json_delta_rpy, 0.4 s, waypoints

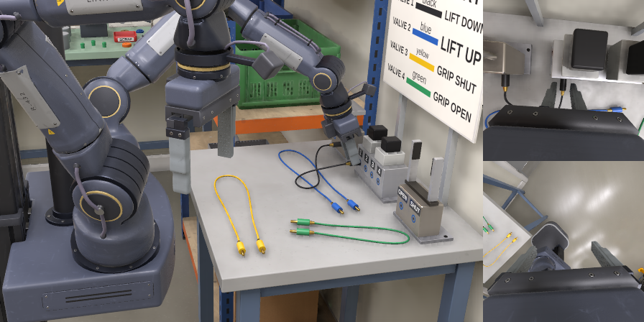R 182 -431 330, 0 0 -100, -60 -80 0, 110. L 631 134 57, 35 -1 -94, 0 -100 1, 26. Base. Camera 66 -1150 663, 20 89 -41, 98 -22 1

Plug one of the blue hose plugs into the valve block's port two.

{"right": {"position": {"x": -0.4, "y": 0.0, "z": 0.0}}, "left": {"position": {"x": -29.2, "y": -38.3, "z": 30.6}, "rotation": {"roll": 0.1, "pitch": 0.0, "yaw": -20.8}, "grip": 0.26}, "base": {"forward": 0.0, "left": -0.1, "turn_left": 0.0}}
